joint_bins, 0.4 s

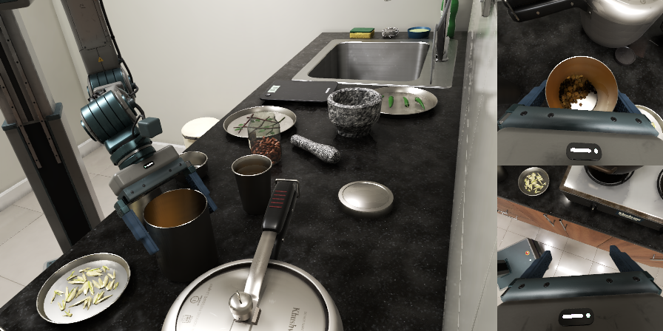R joints 39 13 77 40 -102 117, 719 -254 226, 22 47 -86, 93 -36 4, 110. L joints 16 3 88 -16 -68 -151, 680 327 79, 57 31 -76, 47 -88 -1, 110. Torso joints 920. Camera 1198 309 472, -83 23 -51, 32 94 -11

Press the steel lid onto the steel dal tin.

128 128 128 128 128 128 255 130 131 166 131 88 122 255 128
